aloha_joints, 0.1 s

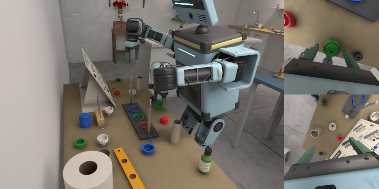R joints 118 62 -85 125 -73 101 -69, 348 -273 1152, 0 0 -100, 72 69 0, 110. L joints 100 1 -106 119 80 -77 126, 235 -45 935, 0 0 -100, 13 -99 0, 79. Torso joints 497. Base. Camera 705 910 1513, -31 -84 -45, -94 33 4
[1.744, 0.023, -1.851, 2.074, 1.394, -1.342, 2.203, 0.72, 2.068, 1.087, -1.483, 2.185, -1.268, 1.764, -1.201, 1.00, 0.497, 0.000, 0.000, 0.000]

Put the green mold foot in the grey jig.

[1.730, 0.023, -1.867, 2.067, 1.374, -1.333, 2.203, 0.72, 2.067, 1.086, -1.484, 2.185, -1.268, 1.764, -1.201, 1.00, 0.497, 0.000, 0.000, 0.000]
